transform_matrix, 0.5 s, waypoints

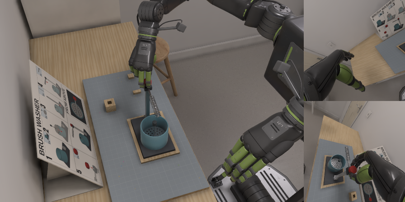R 490 -248 259, 1 2 -100, 59 81 3, 20, tips 15 30 124, 24 64 125, 6 64 125, -10 42 57, -22 42 51. L 422 197 401, 0 0 -100, -100 0 0, 96, tips 15 12 123, 21 -106 124, 4 -106 125, -13 -107 122, -28 -104 102. Camera 768 460 1010, -26 -61 -75, -93 38 0
right matrix: -0.808 0.590 0.013 0.490 0.590 0.807 0.022 -0.248 0.002 0.025 -1.000 0.259; gripper: 0.020; thumb: 0.015 0.030 0.124; index: 0.024 0.064 0.125; middle: 0.006 0.064 0.125; ring: -0.010 0.042 0.057; little: -0.022 0.042 0.051
left matrix: 0.000 -1.000 -0.003 0.422 -1.000 0.000 0.001 0.197 -0.001 0.003 -1.000 0.401; gripper: 0.096; thumb: 0.015 0.012 0.123; index: 0.021 -0.106 0.124; middle: 0.004 -0.106 0.125; ring: -0.013 -0.107 0.122; little: -0.028 -0.104 0.102

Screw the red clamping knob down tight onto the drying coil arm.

right matrix: -0.096 0.995 0.029 0.490 0.995 0.096 0.006 -0.248 0.003 0.030 -1.000 0.259; gripper: 0.005; thumb: 0.017 0.048 0.118; index: 0.023 0.056 0.123; middle: 0.006 0.053 0.121; ring: -0.011 0.042 0.056
left matrix: 0.000 -1.000 -0.003 0.422 -1.000 0.000 0.002 0.198 -0.002 0.003 -1.000 0.401
